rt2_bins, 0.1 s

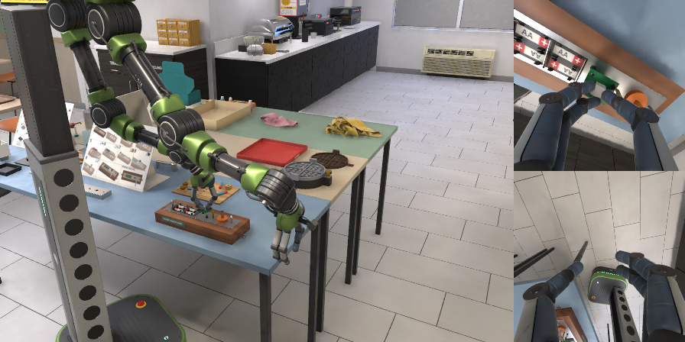R 281 -783 200, 0 0 -100, -95 -31 0, 46, tips 0 -32 145, 12 31 147, -12 31 147. L 332 -225 94, 0 0 -100, 74 -67 0, 4, tips 0 12 145, 12 -14 147, -12 -4 145. Base. Camera -400 -1577 902, 54 74 -40, 80 -59 -2

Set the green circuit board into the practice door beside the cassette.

0 128 128 128 128 128 128 161 128 128 128 128 128 128 128 128 128 128 128 128 128 128 128 255 128 128 128 128 128 128 128 128 128 128 128 128
